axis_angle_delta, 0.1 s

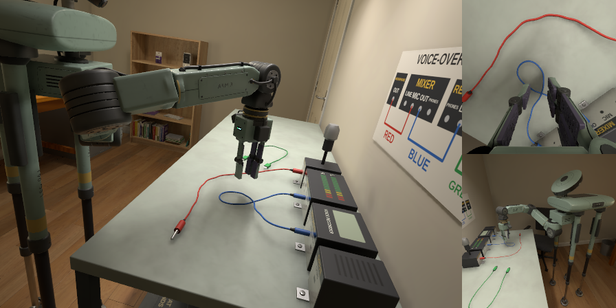R 648 -122 90, 1 0 -100, 86 51 0, 32. Base. Camera 533 -769 381, 10 93 -36, 99 -5 14

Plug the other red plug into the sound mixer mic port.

position: -3.8 -3.9 0.0; rotation: 0.04 0.02 -1.00 11.0
base: 0.0 0.0 0.0
